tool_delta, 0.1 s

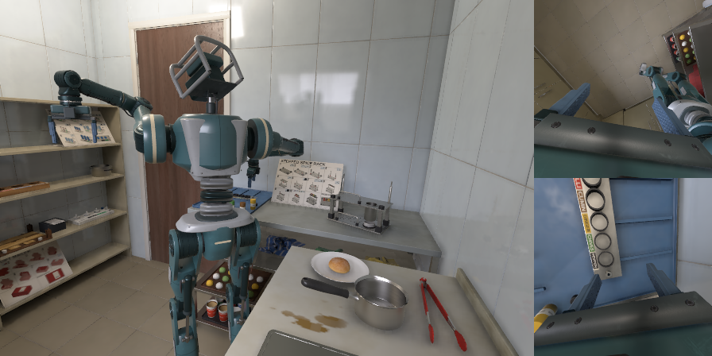R -87 401 1668, -8 95 31, 24 -28 93, 80. L -699 93 970, 0 100 0, 90 0 43, 110. Base. Camera 519, 1 22 98, 100 -3 0

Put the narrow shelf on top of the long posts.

R542491527513492506500 B500500500
